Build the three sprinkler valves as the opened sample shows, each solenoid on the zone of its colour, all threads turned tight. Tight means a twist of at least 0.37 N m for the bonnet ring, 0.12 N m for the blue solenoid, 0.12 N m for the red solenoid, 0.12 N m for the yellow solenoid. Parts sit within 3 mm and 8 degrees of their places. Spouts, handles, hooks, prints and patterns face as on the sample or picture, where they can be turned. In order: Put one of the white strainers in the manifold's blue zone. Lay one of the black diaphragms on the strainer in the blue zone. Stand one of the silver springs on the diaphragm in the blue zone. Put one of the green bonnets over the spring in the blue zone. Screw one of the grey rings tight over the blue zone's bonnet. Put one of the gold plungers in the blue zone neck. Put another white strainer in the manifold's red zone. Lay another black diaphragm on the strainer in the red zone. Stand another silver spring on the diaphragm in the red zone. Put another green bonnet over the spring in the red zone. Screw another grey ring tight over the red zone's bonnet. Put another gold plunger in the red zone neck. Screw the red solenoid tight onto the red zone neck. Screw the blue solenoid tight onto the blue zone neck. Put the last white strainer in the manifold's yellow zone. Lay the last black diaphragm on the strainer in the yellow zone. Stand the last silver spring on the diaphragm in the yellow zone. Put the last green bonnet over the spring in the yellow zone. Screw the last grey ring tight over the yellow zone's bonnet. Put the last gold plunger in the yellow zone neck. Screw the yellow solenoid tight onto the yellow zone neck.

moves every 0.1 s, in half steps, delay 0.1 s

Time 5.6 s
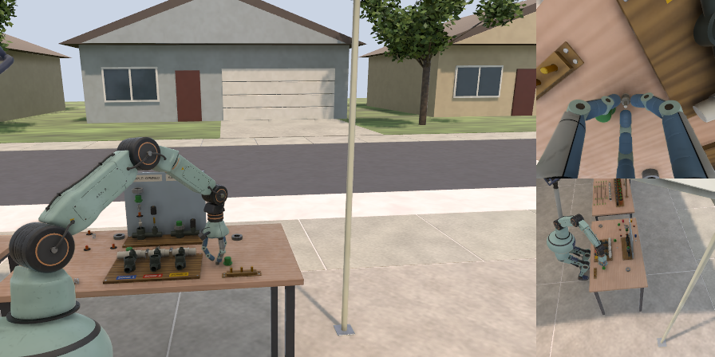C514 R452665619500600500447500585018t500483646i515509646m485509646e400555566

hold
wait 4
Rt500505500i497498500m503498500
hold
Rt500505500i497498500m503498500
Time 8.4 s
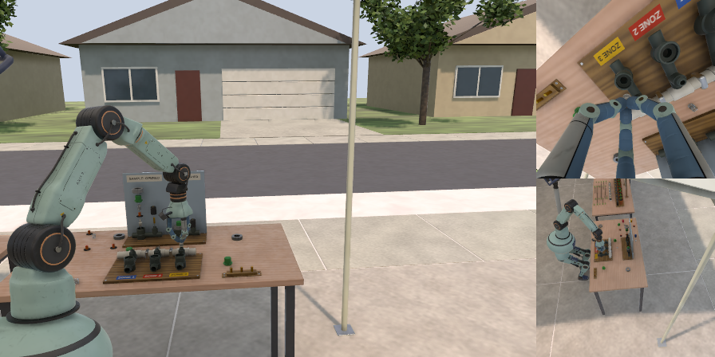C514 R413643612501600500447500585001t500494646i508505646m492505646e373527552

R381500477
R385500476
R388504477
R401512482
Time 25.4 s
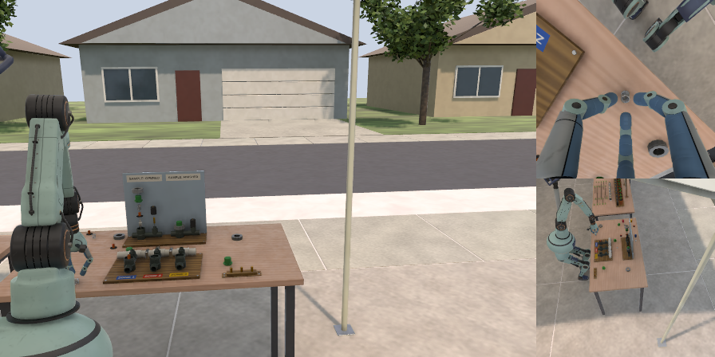C514 R332663584500600500402500479028t500478647i519511647m481511646e346522545

R500516500500602500500
R500514500500600500500
R500512500500592500500
R500510500500580500500
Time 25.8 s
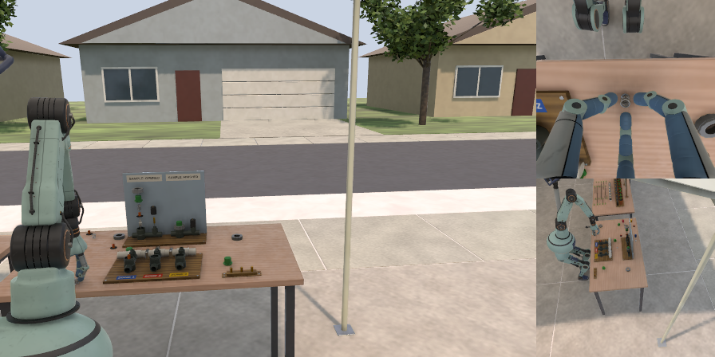C514 R332667584500600500419501559028t500478647i519511647m481511646e345525549

R500506500501556502500
R500504500501534502500
R500502500500516500500
R500500500
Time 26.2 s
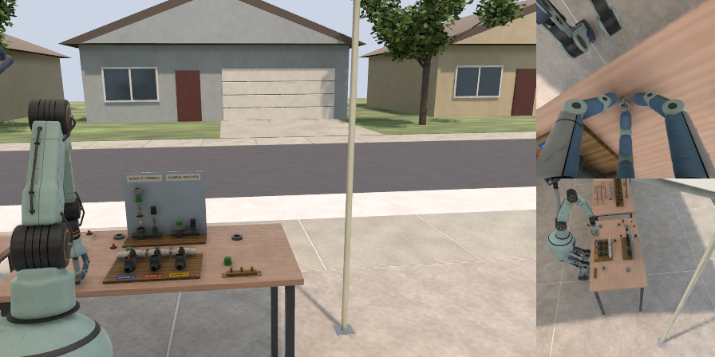C514 R332668584500600500447500585028t500478647i519511647m481511646e345525550

hold
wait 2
Rt500506500i496497500m504498501
hold
Rt500506500i495497500m504497500
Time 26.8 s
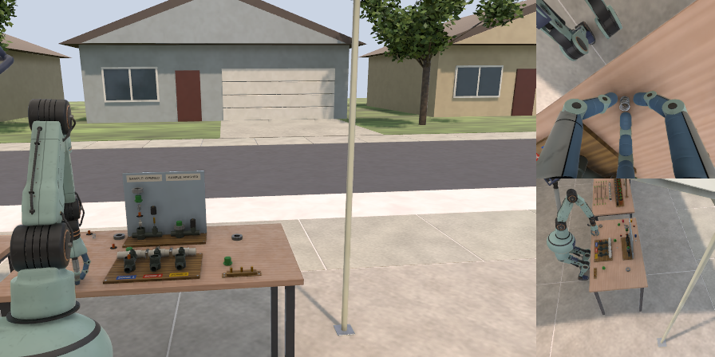C514 R332668584500600500447500585024t500480647i517510647m482510647e345525550

Rt500506500i495498500m505497500
Rt500506500i495498500m505497500
Rt500506500i495497500m505497500
Rt500502499i498499499m502498499
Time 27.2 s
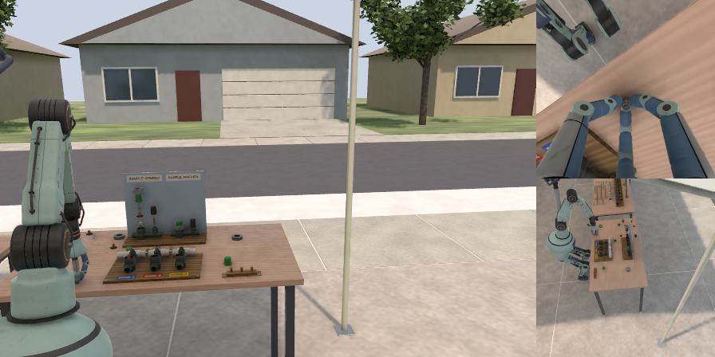C514 R332668584500600500447500585013t500487647i513508647m487508647e345525550

Rt500504498i495497497m505497497
R500498500t500504497
R500492500
R508482504
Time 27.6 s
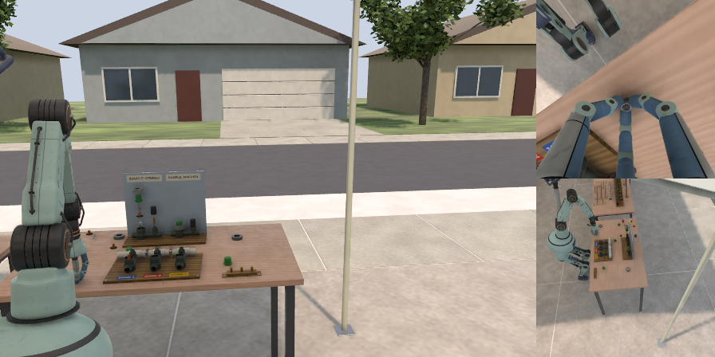C514 R332668584500600500447500585011t500488647i512507647m487507647e345525550

R523468511
R543456523
R567452536
R586454545
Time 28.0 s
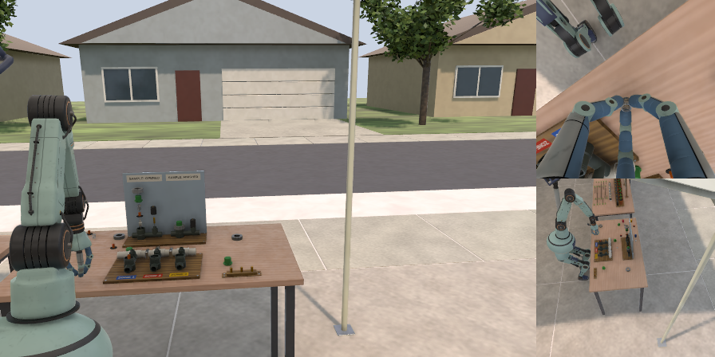C514 R337661587500600500447500585011t500488647i512507647m487507647e348522545

R596456552
R596460552
R595464550
R583474544
